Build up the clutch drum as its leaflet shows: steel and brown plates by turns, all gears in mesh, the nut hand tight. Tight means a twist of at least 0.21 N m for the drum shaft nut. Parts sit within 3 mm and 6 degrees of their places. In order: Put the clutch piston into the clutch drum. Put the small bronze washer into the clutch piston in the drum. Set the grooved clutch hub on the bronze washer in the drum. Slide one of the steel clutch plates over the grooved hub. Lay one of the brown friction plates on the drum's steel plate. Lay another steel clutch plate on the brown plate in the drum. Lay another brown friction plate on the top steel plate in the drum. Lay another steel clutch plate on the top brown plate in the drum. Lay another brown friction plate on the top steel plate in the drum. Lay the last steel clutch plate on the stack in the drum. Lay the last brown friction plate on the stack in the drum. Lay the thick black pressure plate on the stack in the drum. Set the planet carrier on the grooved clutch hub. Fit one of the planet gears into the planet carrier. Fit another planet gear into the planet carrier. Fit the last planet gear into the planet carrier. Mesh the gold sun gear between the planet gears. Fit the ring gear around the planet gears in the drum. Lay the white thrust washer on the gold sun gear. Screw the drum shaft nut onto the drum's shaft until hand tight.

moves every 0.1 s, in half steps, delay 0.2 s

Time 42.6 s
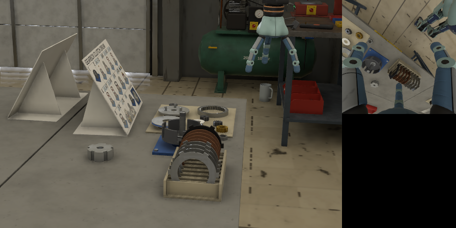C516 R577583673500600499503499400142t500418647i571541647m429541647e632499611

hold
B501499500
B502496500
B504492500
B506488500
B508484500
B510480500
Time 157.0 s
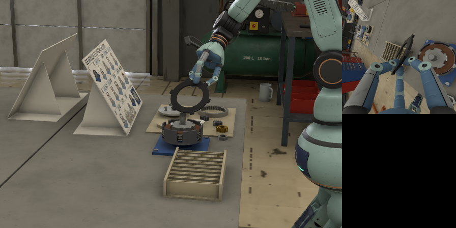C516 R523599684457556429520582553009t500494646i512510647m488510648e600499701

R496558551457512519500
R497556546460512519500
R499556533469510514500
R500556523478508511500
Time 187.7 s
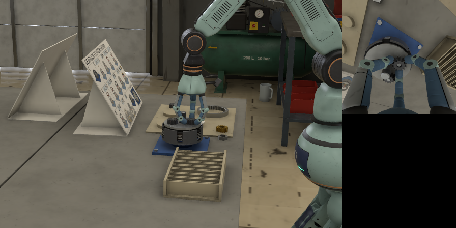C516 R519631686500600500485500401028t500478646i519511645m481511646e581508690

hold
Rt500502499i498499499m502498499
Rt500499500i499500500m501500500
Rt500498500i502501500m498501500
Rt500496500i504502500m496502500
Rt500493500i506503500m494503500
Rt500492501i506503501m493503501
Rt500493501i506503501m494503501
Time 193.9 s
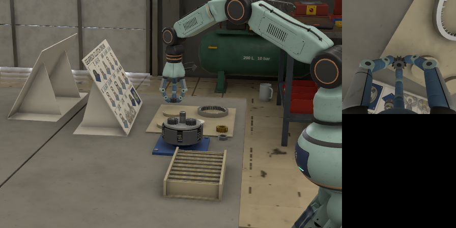C516 R505642799500600500493500400028t500478647i519511646m481511647e564547744

R508462381499502498500
R509472375497502499500
R509476375497502499500
R509476375499502498500
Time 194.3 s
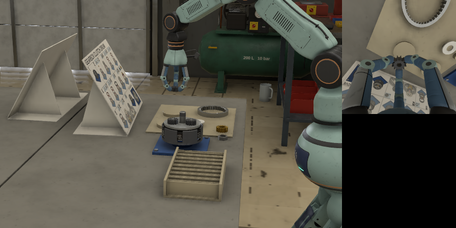C516 R507628780500600501491501400028t500479647i519511647m481511646e568529731

R508476374499504498500
R508476374
R509476375498502501500
R510478373498502501500
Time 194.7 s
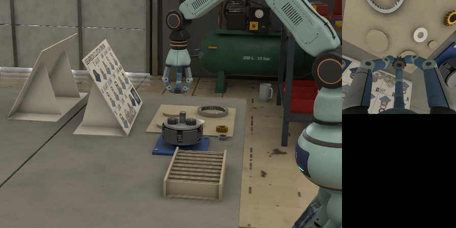C516 R509623753500600501489501401028t500479647i519511647m481511646e574516716

R510480373
R508482374497502499500
R507488379
R507498388497502499500
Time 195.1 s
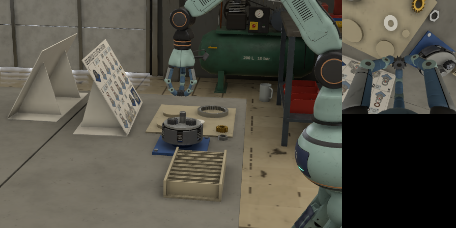C516 R512618726500600501488501401028t500479647i519511647m481511646e581508703

R506518417499502498500
R503536447
R500540477
R500532493
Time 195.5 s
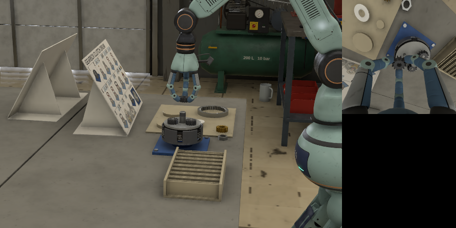C516 R514618703500600501486501401028t500479647i519511647m481511646e584506695

R502516499
R499504498498500501500
hold
R500500500
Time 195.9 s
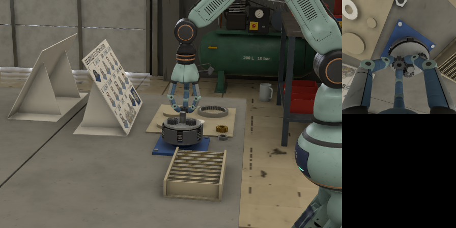C516 R514625700501600500486501401028t500479647i519511647m481511646e581508695

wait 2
Ri493496496m506495497
R500504500
R498508501500502500500
R498510501
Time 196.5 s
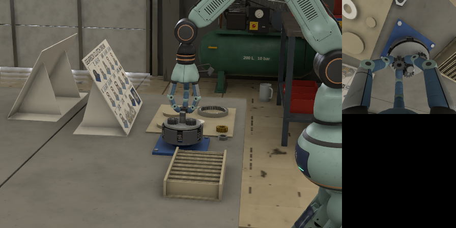C516 R514625700500600500486500401028t500479647i519511647m481511646e581508695

R500510500
R500510500
R500510500
R500510500
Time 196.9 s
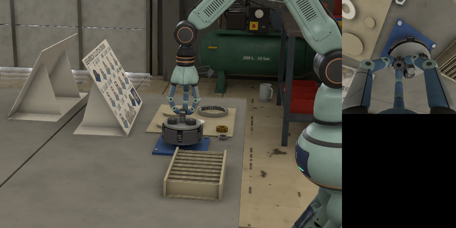C516 R514627700500600500485500401028t500479647i518511646m481510646e580509695

R500510500
R500510500i495496498
R502510499
R500508500
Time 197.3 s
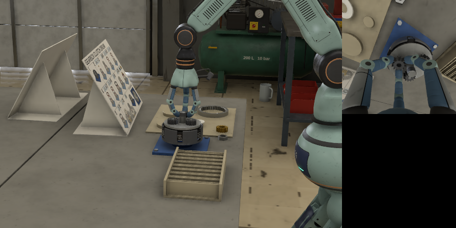C516 R514629700500600500485500401028t500479647i518511646m481510646e579509695

R500508500
R500506500
hold
hold
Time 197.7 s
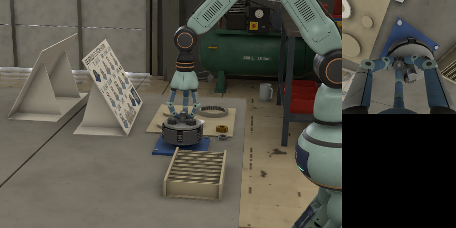C516 R514631700500600500485500401028t500479647i519511646m481511646e578510695

Rt500503499i497498499m503498499
Rt500499500i500500501m501500500
Rt500498500i502501500m498501500
Rt500496500i504502500m496502500
Rt500489500i509505500m491505500
Rt500487500i510506500m491506500
Rt500491500i509505500m492505500
Rt500498500i507504500
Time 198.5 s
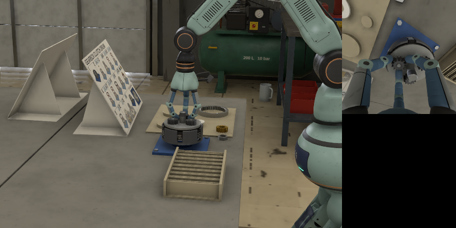C516 R514631700500600500485500401037t500473647i522513646m477513646e577510695

Ri505503500m499501500
Ri504502500
R500490500
R500470500i501500500
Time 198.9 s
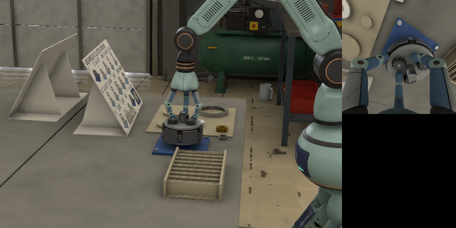C516 R514631700500600500485500401055t500465647i531518646m470517646e577510695

R510446508i497498500
R524428521500498500500i496498500
R550442540500496500500
R578482563500492500500
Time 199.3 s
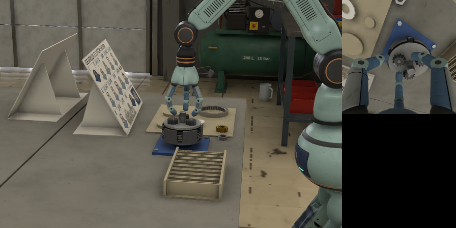C516 R515625700500600500485500401056t500466647i533519646m470517646e582508695

R593514577502490499500
R596528582502492499500
R592540575502492499500
R579558565501492497500
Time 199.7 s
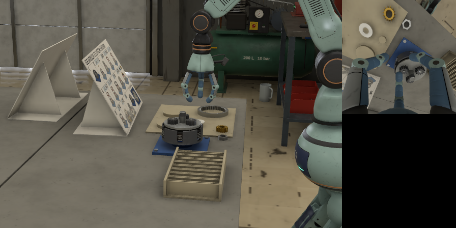C516 R530619713499600500490500400053t500466647i530517646m470517646e594501697

R559572548
R537574531502498499500
R519562516
R509544507
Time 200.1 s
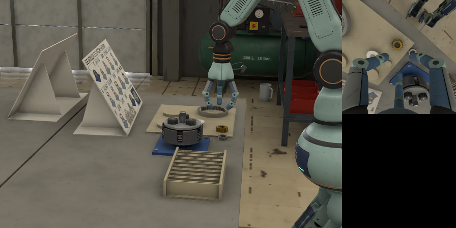C516 R546631727500600499495499400053t500466647i530517646m470517646e595501702

R504526502
R503512501
hold
hold
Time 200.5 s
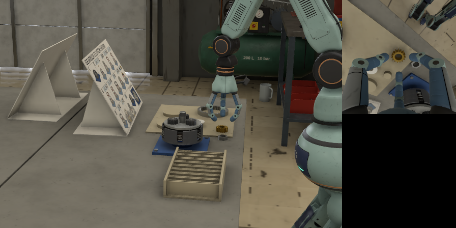C516 R549641729500600500496500400053t500466647i530517646m470517646e588505706

hold
hold
R497512499500498500500
R496524500500496500500
R496532500500496500500
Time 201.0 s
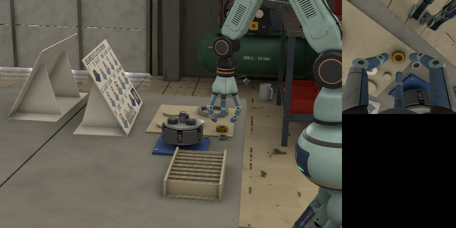C516 R549641729500600500496500400053t500466647i530517646m470517646e588505706

R497534499498496501500
R499530498
R500520500
R500510500
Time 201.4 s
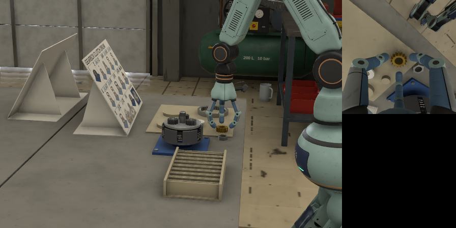C516 R548648729500600500499500400053t500466647i530517646m470517646e583508709

hold
hold
hold
Rt500513499i491494500m510494500
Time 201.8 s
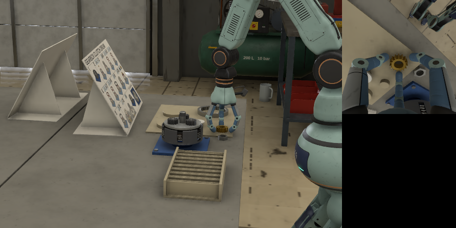C516 R548651729500600499499499400053t500466647i530517646m470517646e580510710

Ri490494500
Rt500511500i490494500m510494500
Rt500500499i499500499m501499499
Rt500503498i496497497m505497497
Ri495496497m506496497
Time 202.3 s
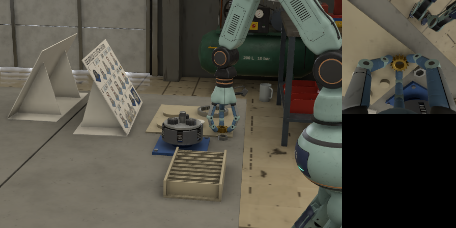C516 R548650729500600499499499400036t500475647i523514647m477514647e581510710

R500488500t500507498i494496498
R500468500m506496498
R496440498500496500500
R490408492500492500500i494496498
R476400475502482499500t500505498
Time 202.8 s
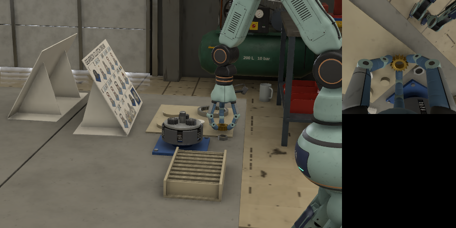C516 R548647729500600499499499400036t500476646i523513646m478513646e583508708

R455418452502466499500
R437434438499454498500
R431446432499448498500
R430454430498448501500
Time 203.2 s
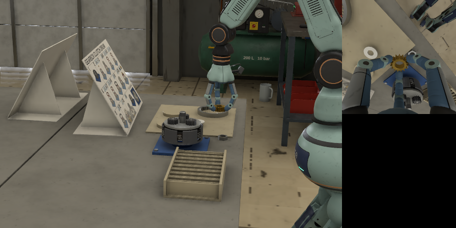C516 R543629723500600501513501401036t500475646i523513646m478514646e595501700

R431460427498448501500
R431472427498450501500
R430486430498452501500
R436496436500456500500
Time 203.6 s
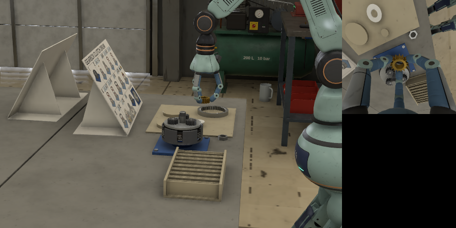C516 R528618708500600500550500413036t500475646i523513646m477513646e594501696

R446500446500464500500t500506498i495495498m505495498
R463508462498476501500
R481520481498488501500
R494520494498496501500
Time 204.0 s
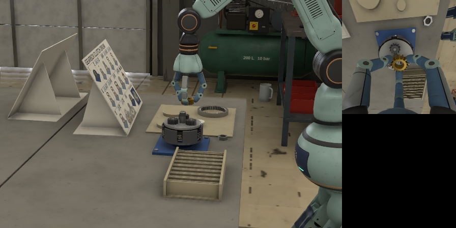C516 R515616694500600501575500434036t500475646i523513646m477513646e586505693

R499510498
hold
hold
hold
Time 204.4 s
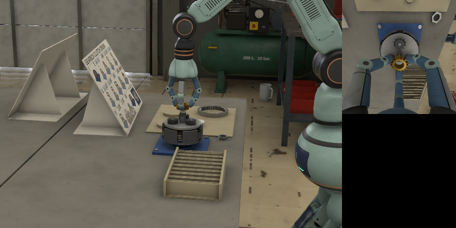C516 R512619691500600500579500438036t500475646i523513646m477513646e583507692

hold
R501502502
R501506502
R500510500500502500500
R500510500
R500510500
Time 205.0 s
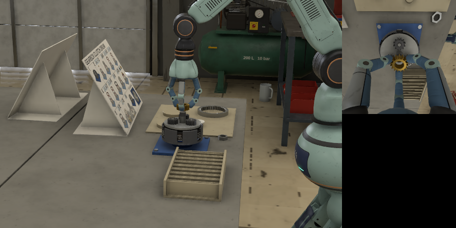C516 R513620692500600500579500438036t500475646i523513646m477513646e583507692

R500510500
R500510500
R500510500
R502510499
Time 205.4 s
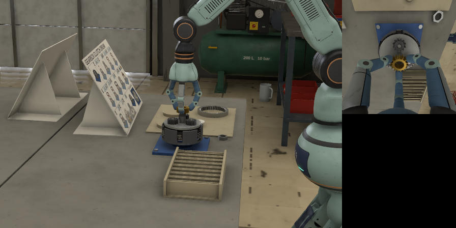C516 R513622692500600500578500438036t500475646i523513646m477513646e582508692

R502510499
R500510500
R500510500
R500510500
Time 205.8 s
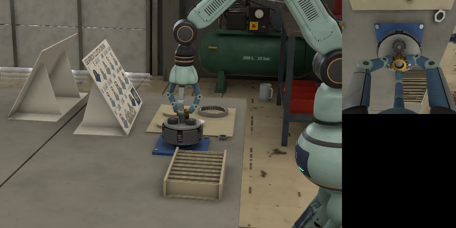C516 R513625692500600500578500438036t500475646i523513646m477513646e580508692

R500510500
R500510500
R500510500
R500510500
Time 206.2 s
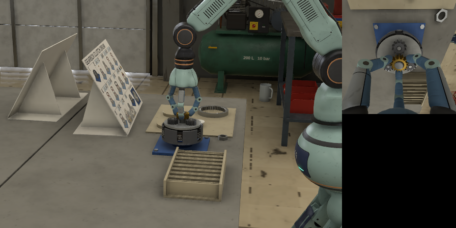C516 R513627692500600500578500438036t500475646i523513646m477513646e579509692

R500510500
R502510499i496495498
R500510500
R500508500
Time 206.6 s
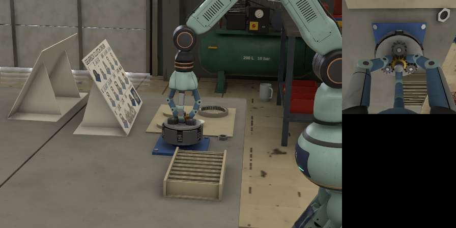C516 R513629692500600500578500438036t500475646i523513646m477513646e578510692

hold
hold
R500502500t500505499i497496499m503497499
Rt500502500i499499500m501499500
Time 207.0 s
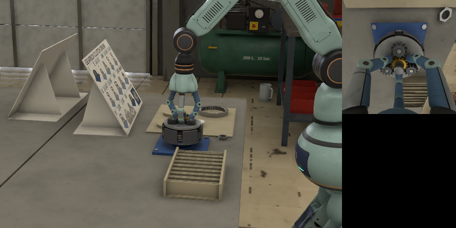C516 R513631692500600500578500438037t500475647i523513646m477513647e577510692

Rt500499500i501501500m499501500
Rt500497500i503502500m497502500
Rt500495500i504502500m496502500
Rt500482499i514508500m486508500
Rt500473499i523514500m477513500
Rt500466500i530518500m470517500
Rt500470500i530518500m470517500
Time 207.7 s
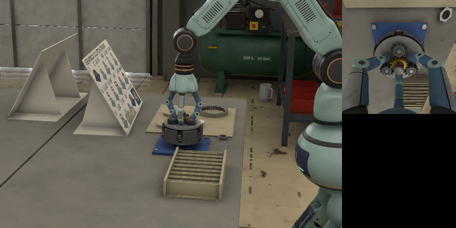C516 R513631692500600500578500438058t500462647i532518647m469518647e577510692

Ri524514498m478512499
Rt500489500i511506499m490506499
Ri502501499
Rt500498500
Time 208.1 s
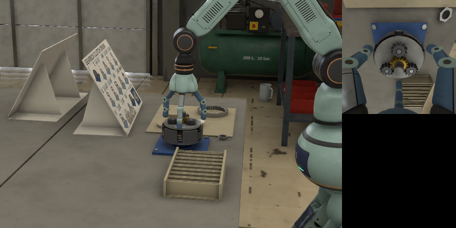C516 R513631692500600500578500438132t500428647i565538647m436537647e577510692

hold
hold
hold
R500496500
R500480500
